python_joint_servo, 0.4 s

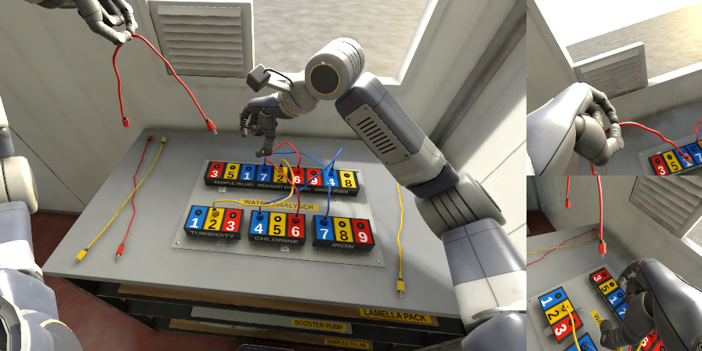R joints 12 77 -53 85 68 -83 36, 507 73 1055, -19 29 -94, 84 54 0, 39, tips 15 10 115, 15 84 116, 6 44 74, -10 40 66, -22 39 60. L joints 44 89 -23 75 65 -98 24, 576 299 1236, 23 -39 -89, -97 -6 -22, 0, tips 18 -38 107, 20 -52 108, 6 -45 63, -10 -43 56, -22 -42 51. Torso joints 526. Base. Camera 114 9 1386, 68 6 -73, 9 -100 0
right.servo_j([0.211, 1.352, -0.922, 1.485, 1.179, -1.453, 0.622])
right.gripper.move(0.039)
right.move_thumb(0.015, 0.010, 0.115)
right.move_index(0.015, 0.084, 0.116)
right.move_middle(0.006, 0.044, 0.074)
right.move_ring(-0.010, 0.040, 0.066)
right.move_little(-0.022, 0.039, 0.060)
left.servo_j([0.767, 1.550, -0.397, 1.311, 1.127, -1.711, 0.422])
left.gripper.move(0.000)
left.move_thumb(0.018, -0.038, 0.107)
left.move_index(0.020, -0.052, 0.108)
left.move_middle(0.006, -0.045, 0.063)
left.move_ring(-0.010, -0.043, 0.056)
left.move_little(-0.022, -0.042, 0.051)
torso.move(0.526)
base.move(0.000, 0.000, 0.000)

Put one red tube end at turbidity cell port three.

right.servo_j([-0.031, 1.429, -0.982, 1.303, 1.103, -1.367, 0.726])
right.move_middle(0.007, 0.044, 0.074)
right.move_little(-0.021, 0.039, 0.060)
left.servo_j([0.960, 1.498, -0.344, 1.493, 1.327, -1.769, 0.480])
left.gripper.move(0.001)
left.move_thumb(0.018, -0.045, 0.103)
left.move_index(0.021, -0.046, 0.104)
left.move_middle(0.007, -0.045, 0.063)
left.move_ring(-0.010, -0.042, 0.056)
left.move_little(-0.021, -0.041, 0.051)
